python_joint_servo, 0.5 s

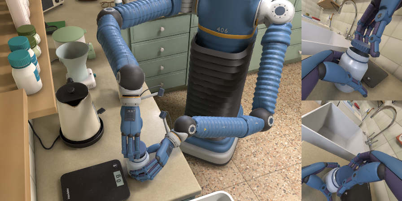R joints 106 23 -91 68 -100 60 -155, 990 -50 957, 2 1 -100, 92 39 2, 67, tips 15 0 143, 23 82 143, 6 83 142, -10 78 137. L joints 54 9 -35 85 6 -43 98, 989 -67 856, 51 -79 -34, -85 -51 -10, 80, tips 15 2 144, 23 -92 142, 6 -93 143, -10 -96 138. Torso joints 233. Camera 1517 280 1724, -66 -34 -67, -44 90 -2
right.servo_j([1.855, 0.397, -1.582, 1.180, -1.747, 1.041, -2.697])
right.gripper.move(0.067)
right.move_thumb(0.015, 0.000, 0.143)
right.move_index(0.023, 0.082, 0.143)
right.move_middle(0.006, 0.083, 0.142)
right.move_ring(-0.010, 0.078, 0.137)
left.servo_j([0.940, 0.164, -0.616, 1.484, 0.112, -0.753, 1.717])
left.gripper.move(0.080)
left.move_thumb(0.015, 0.002, 0.144)
left.move_index(0.023, -0.092, 0.142)
left.move_middle(0.006, -0.093, 0.143)
left.move_ring(-0.010, -0.096, 0.138)
torso.move(0.233)

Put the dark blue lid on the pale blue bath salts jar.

right.servo_j([1.839, 0.389, -1.569, 1.156, -1.716, 1.042, -2.713])
right.gripper.move(0.053)
right.move_thumb(0.015, 0.003, 0.144)
right.move_index(0.023, 0.080, 0.142)
right.move_middle(0.006, 0.082, 0.142)
left.servo_j([0.940, 0.164, -0.616, 1.484, 0.112, -0.754, 1.717])
left.gripper.move(0.065)
left.move_thumb(0.017, -0.040, 0.145)
left.move_index(0.021, -0.057, 0.137)
left.move_middle(0.006, -0.073, 0.139)
left.move_ring(-0.010, -0.089, 0.138)
